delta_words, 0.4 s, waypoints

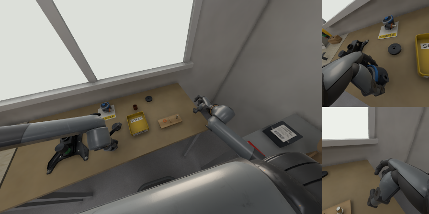R 222 547 450, -51 80 31, 35 -14 93, 27, tips 17 16 110, 27 76 110, 6 44 75, -13 40 66. L -279 592 212, 17 98 -2, 88 -16 -45, 51, tips 17 -9 124, 27 -86 125, 6 -67 124, -15 -73 121. Base. Camera 664, 0 78 63, 100 0 0

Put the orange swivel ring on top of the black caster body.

R left 78 down 9 near 17 tipnear 2 ccw 19 tipright 11 close 1t500502498i500498499m500500501r500500500 L left 1 up 4 away 35 tipaway 16 cw 6 tipright 14 close 15t501473496i499514499m500509497r500503499 B500500500
